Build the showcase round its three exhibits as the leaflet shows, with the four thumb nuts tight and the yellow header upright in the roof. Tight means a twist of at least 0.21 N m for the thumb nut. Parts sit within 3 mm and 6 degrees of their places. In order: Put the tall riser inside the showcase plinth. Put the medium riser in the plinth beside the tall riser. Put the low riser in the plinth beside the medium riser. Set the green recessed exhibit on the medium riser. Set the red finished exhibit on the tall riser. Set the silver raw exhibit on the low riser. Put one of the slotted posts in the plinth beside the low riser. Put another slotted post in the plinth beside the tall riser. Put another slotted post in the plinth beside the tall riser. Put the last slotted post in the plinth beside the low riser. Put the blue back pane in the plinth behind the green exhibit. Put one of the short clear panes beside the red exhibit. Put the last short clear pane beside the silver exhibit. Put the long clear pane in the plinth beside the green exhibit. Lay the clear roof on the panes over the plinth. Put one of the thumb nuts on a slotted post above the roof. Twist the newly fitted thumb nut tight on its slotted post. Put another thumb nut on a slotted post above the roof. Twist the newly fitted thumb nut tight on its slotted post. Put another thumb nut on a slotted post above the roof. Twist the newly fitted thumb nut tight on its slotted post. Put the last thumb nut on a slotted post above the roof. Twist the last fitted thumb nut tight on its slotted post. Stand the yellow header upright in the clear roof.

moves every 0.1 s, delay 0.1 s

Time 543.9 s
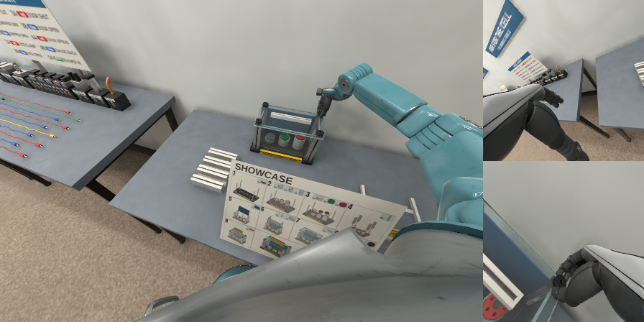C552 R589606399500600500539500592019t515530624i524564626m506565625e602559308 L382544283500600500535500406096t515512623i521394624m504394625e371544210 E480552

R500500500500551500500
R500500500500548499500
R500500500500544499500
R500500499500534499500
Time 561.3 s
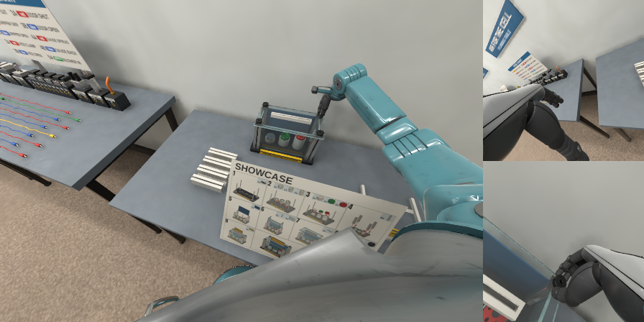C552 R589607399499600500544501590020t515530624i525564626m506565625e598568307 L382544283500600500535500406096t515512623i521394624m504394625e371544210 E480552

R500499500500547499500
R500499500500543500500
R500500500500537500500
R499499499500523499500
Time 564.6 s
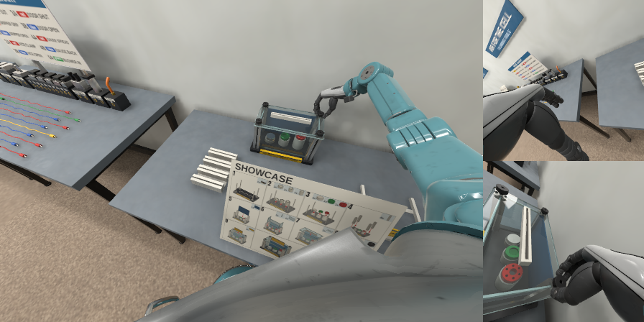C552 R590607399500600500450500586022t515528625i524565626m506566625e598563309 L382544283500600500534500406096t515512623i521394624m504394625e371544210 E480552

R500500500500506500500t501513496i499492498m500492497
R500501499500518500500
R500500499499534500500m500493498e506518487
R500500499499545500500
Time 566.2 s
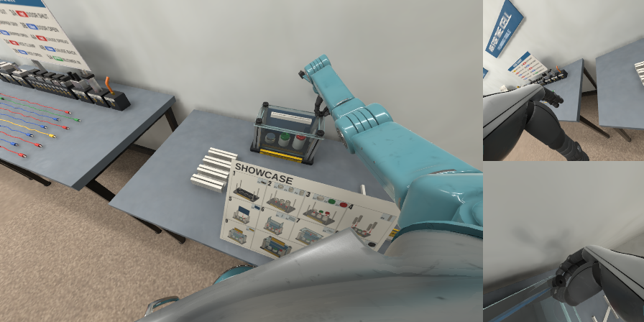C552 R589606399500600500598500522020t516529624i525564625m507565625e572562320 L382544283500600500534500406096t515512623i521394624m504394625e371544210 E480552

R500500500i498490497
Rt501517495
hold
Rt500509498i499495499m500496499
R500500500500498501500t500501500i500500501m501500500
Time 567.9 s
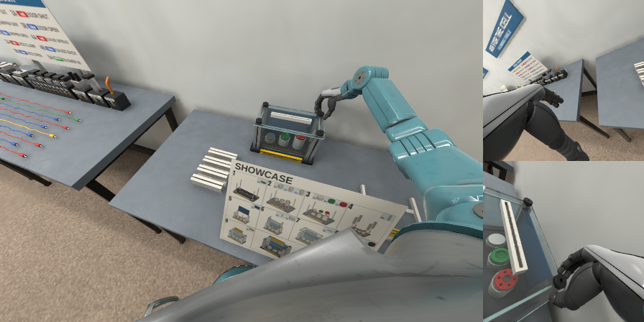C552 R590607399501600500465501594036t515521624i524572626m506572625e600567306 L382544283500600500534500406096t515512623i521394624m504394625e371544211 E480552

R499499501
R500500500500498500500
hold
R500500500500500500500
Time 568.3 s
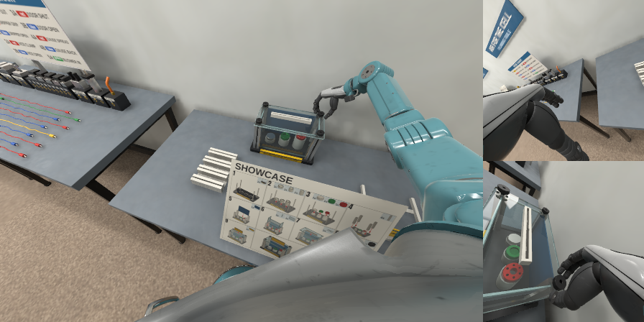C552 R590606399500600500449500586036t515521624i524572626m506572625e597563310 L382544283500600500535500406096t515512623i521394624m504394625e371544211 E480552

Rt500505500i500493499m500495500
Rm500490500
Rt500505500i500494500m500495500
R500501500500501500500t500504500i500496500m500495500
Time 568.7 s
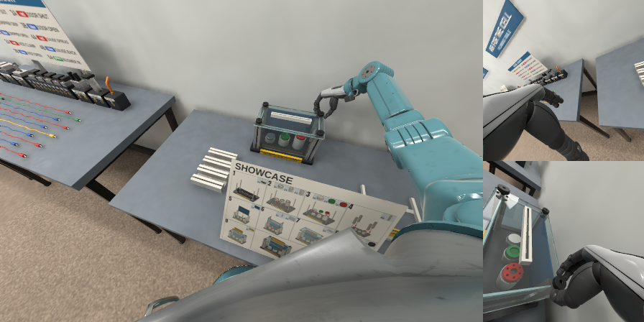C552 R590606399500600500449500586026t515525624i524567625m506567626e597563310 L382544283500600500534500406096t515512623i521394624m504394625e371544211 E480552

Rt500503500i500501500m500501499
R501500499500501500500t500503500m500501500
R501500499500502500500t500504499i500496499m500497499
R500500500500505500500t501510497i499492498m500492498
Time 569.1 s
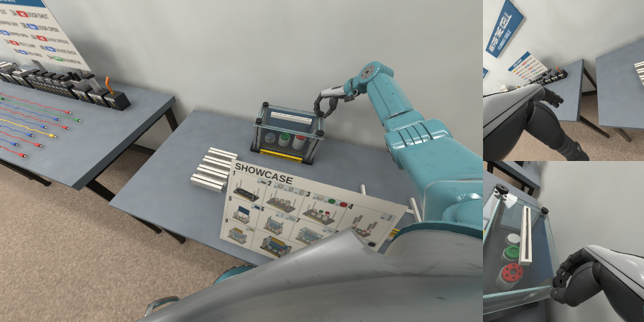C552 R590606399500600500450500587024t515528624i524567625m506568625e597563310 L382544283500600500534500406096t515512623i521394624m504394625e371544210 E480552

R499501500500514500500t501516495i499489497m500489496
R500500500500530500500e508514487
R500500499500542500500t502516495
R500500499500548500500
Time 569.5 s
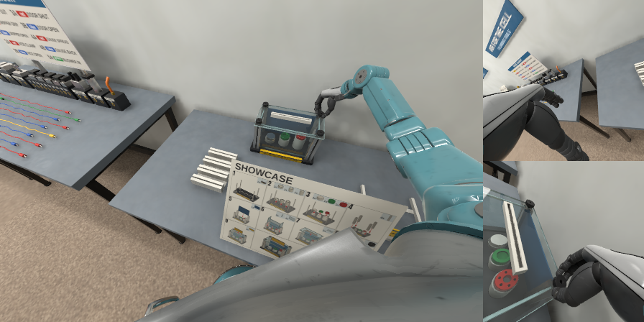C552 R589607399500600500478500598020t514530624i524564625m507565625e600567306 L382544283500600500534500406096t515512623i521394624m504394625e371544210 E480552

R500500500500550500500
R500500500500551500500t503515496i498491498
R500500500500551500500
R500500500500551500500
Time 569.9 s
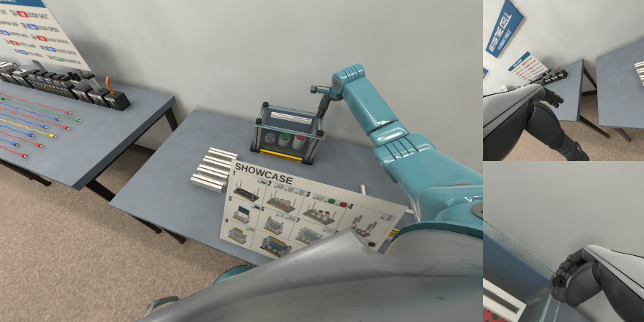C552 R589607399499600500547500588020t515530624i524564625m507565625e596571307 L382544283500600500535500406096t515512623i521394624m504394625e371544210 E480552

R500500500500549499500
R499500500500544499500
R499500500500540499500t502515496i498492498m499493498
R500500500500527500500t503516495m499492497
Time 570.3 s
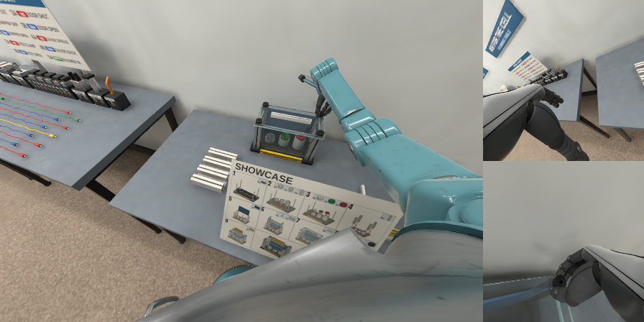C552 R589607400500600500592500539020t515529624i524564625m507565625e579568316 L382544283500600500535500406096t515512623i521394624m504394625e371544210 E480552

R500500499500512500500
R500500499t502515495m500492497
Rt501511497i499493498m500494498
Rt501513496i499492497
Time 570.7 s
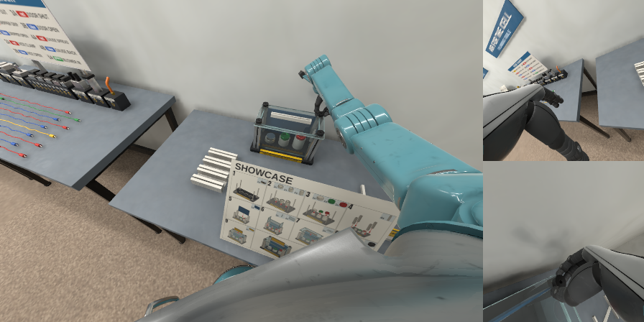C552 R589607400500600501598500522020t516529624i524564626m506565625e571562320 L382544283500600500534500406096t515512623i521394624m504394625e371544210 E480552

Rt501509498i499495499m500496499
R500500500499498500500t500502500i500499500m500499500
R500500500499493500500t500499500i500501500m500501500
R500500500500478500500t500499500i500501500
R500500500500463500500t500498500i499502500m500502500
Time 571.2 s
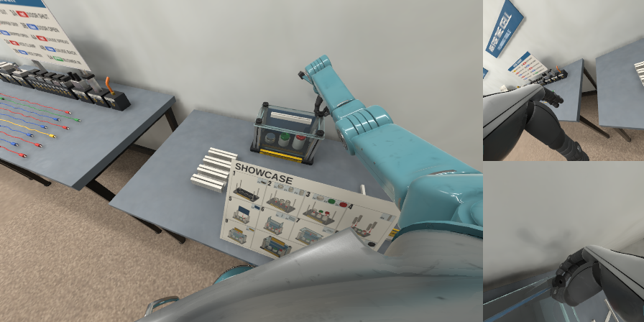C552 R589606400500600500596500529023t516528624i524566626m506566626e572563320 L382544283500600500535500406096t515512623i521394624m504394625e371544210 E480552

R500500499500455500500t500498500i499502500m500502500
R500500499500454501500t499494500i500507500m500506500e543512475
R500500500500453501500i500505500
R501500500500453501500t499496500
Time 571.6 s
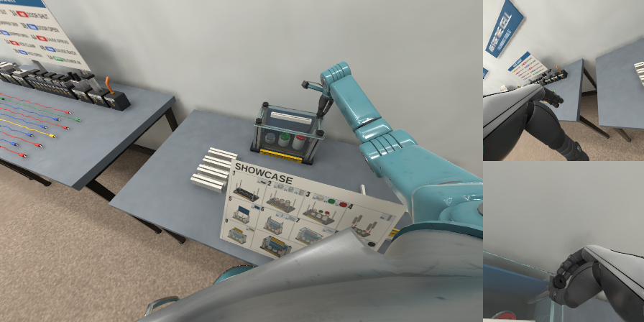C552 R589607399501600500560500580031t516524624i524571626m506570625e589572310 L382544283500600500534500406096t515512623i521394624m504394625e371544210 E480552

R501499500500453501500
R501499500500454501500
R501499501501454501500
R501499501501458501500
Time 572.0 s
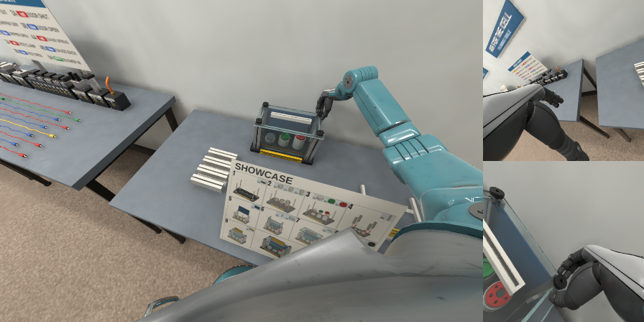C552 R589607399501600499497501600036t515522624i524573626m506572625e599570305 L382544283500600500534500406096t515512623i521394624m504394625e371544210 E480552

R501499501501474501500
R500499501500490501500
hold
R500500500
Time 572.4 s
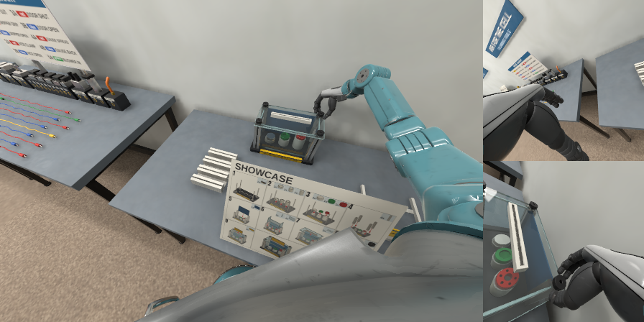C552 R589606399500600500465500594036t515522624i524573626m506572625e599567307 L382544283500600500535500406096t515512623i521394624m504394625e371544210 E480552

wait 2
Rt500504500i500495500m500496500
R501501499t500505500i500493500m500495500
R501501499500501500500t500505500i500493500m500495500
Rt500504500i500493500m500495500
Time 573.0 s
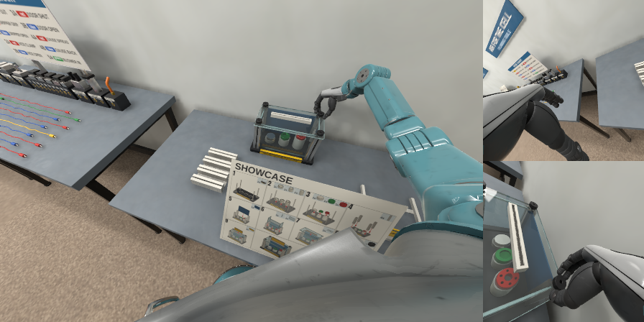C552 R590607399500600500466500594030t515524624i524569626m506569625e599567307 L382544283500600500535500406096t515512623i521394624m504394625e371544210 E480552

R500500500500501500500t500504500i500498499m500495500
R500500500500502500500i500499499m500500499
R500500499500504500500t499500500i500496499m500498499
R500500499500508500500t500506498i499492498m500495498
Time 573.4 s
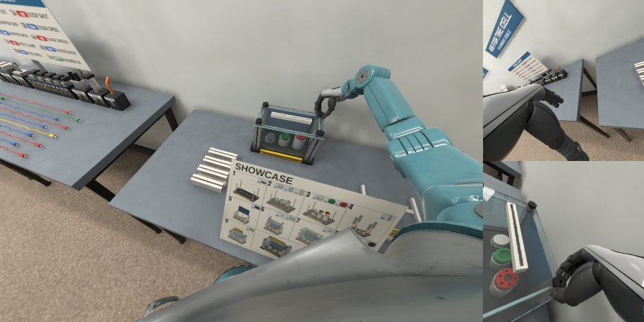C552 R590607399500600500467500595023t516528624i524566626m506567626e599567306 L382544283500600500534500406096t515512623i521394624m504394625e371544210 E480552

R500500500500525500500t501513496i499489497m500491497e498511495
R500500499499543500500t502517495i498488497m500490497
R500500499500553500500m500491497
R500500500500555499500
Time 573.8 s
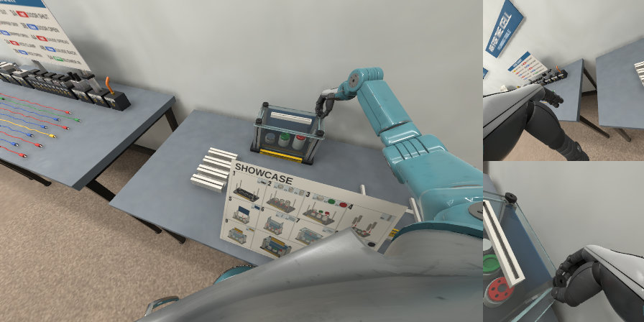C552 R589607399500600499501501600020t515530624i525564625m506566625e599571305 L382544283500600500535500406096t515512623i521394624m504394625e371544210 E480552

R500500500500556499500i498488497
R500500500500556500500
R500500499500552499500t502515495i498489497
R500500500499547499500
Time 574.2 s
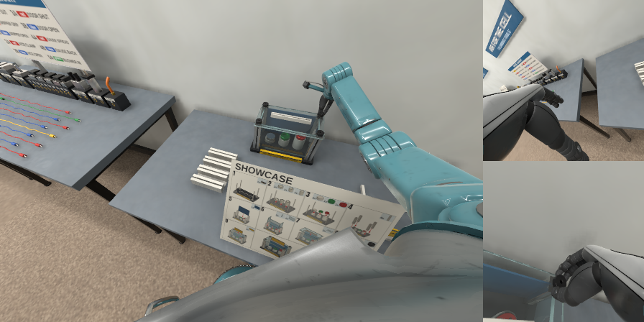C552 R589607400499600500572501569019t515530624i525563626m507565625e586572311 L382544283500600500535500406096t515512623i521394624m504394625e371544210 E480552

R500500500499537499500t502513496i498491497m499494497
R500499499500520499500m499495498
Ri498493498
Rt503514496i498492497m500494498
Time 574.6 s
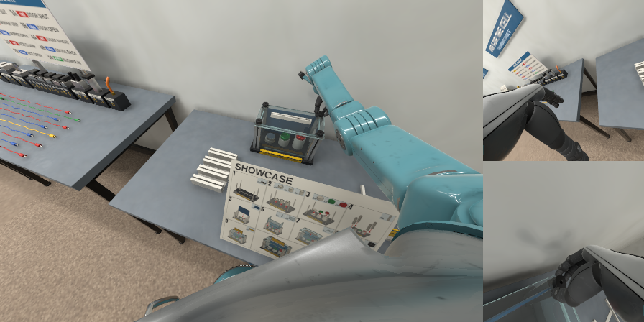C552 R589607400500600500597500524019t514529624i525563626m506564625e571563320 L382544283500600500535500406096t515512623i521394624m504394625e371544210 E480552

R500500499t503515496
Rt503513497i498492498m500495499
Rt501505499i499497499m500498499
Rt500499500i500500501m499500500
Rt500499500i500501500m500501500
R500500499500498501500t500498500i500501500m500502500
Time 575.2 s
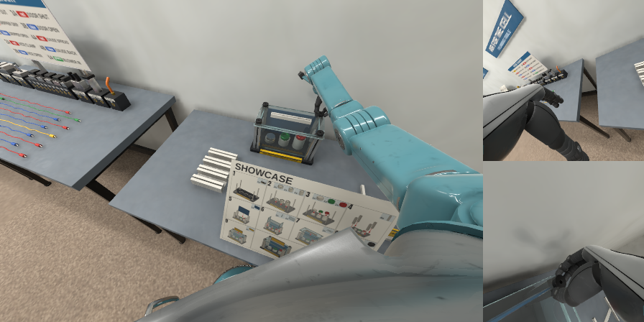C552 R589607400500600500597499524021t515528624i525564626m506565625e571563320 L382544283500600500535500406096t515512623i521394624m504394625e371544210 E480552

R500500500500485501500t500498500i500502500m500503500
R500500500500469500500t500495500i500505500m500505500
R501500499500458500500t500495500i499508499m500506500
R501500499500453500500i499506499
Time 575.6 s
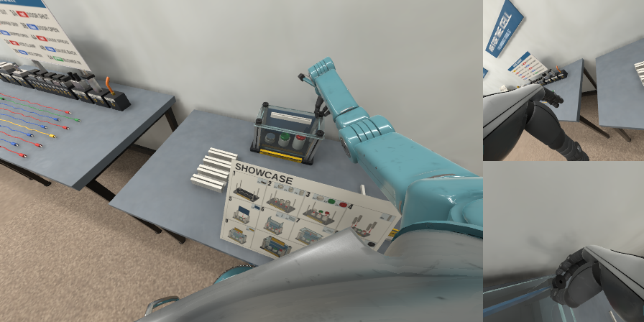C552 R589607400500600500590500544027t515526624i525567626m506568625e577569316 L382544283500600500534500406096t515512623i521394624m504394625e371544210 E480552

R500500500500450500500i499503499m501502500
R500500500500449500500e537500480
R500499500500450501500
R501499500500450501500
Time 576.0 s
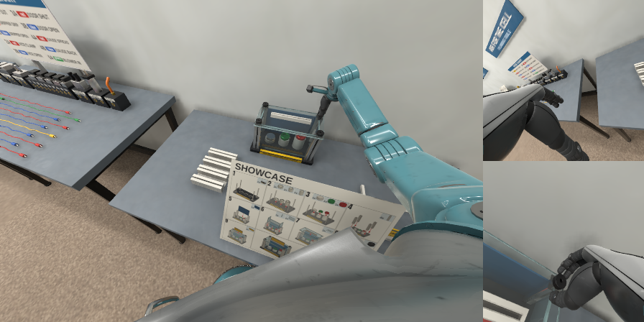C552 R589607399501600500541500591035t515522624i524573625m506572625e593574307 L382544283500600500534500406096t515512623i521394624m504394625e371544210 E480552

R501499501500450501500
R501499501500450501500
R500499501501461501500
R499499501501480501500
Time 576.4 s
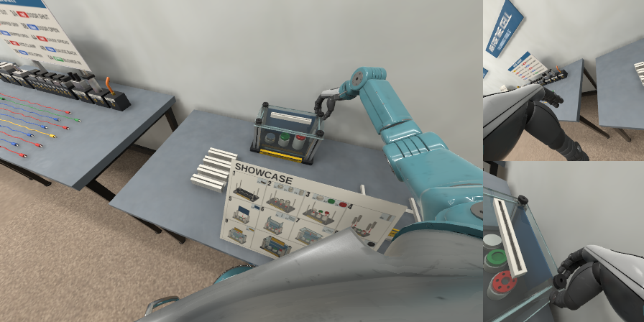C552 R590607399501600499471501596035t515522624i524573625m507572625e598568307 L382544283500600500535500406096t515512623i521394624m504394625e371544210 E480552

hold
hold
hold
hold
Re508493498
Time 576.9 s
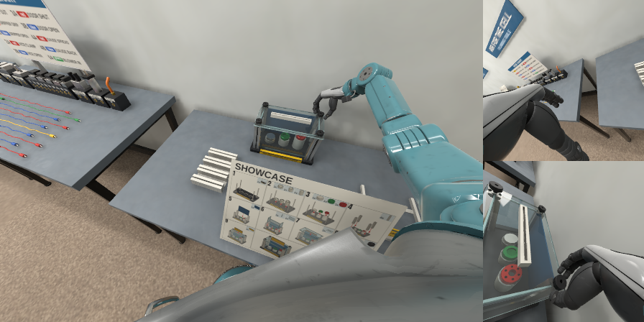C552 R590607399500600500454500589035t515522624i524573625m507572625e597566309 L382544283500600500535500406096t515512623i521394624m504394625e371544210 E480552

Re512488498
Re512486498
Re510487499
Re509486499
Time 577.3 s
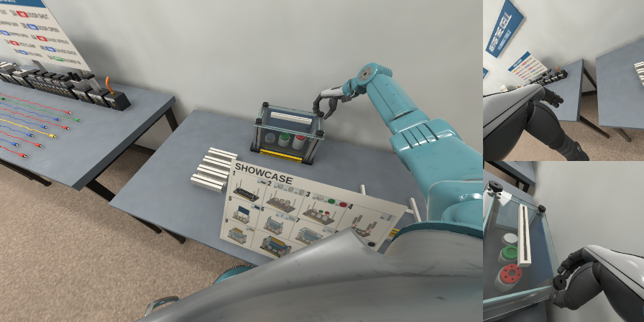C552 R590607399500600500455500589035t515522624i524573625m507572625e602560308 L382544283500600500534500406096t515512623i521394624m504394625e371544210 E480552

Re507487499
Re506487500
Re505487500
Re505487500
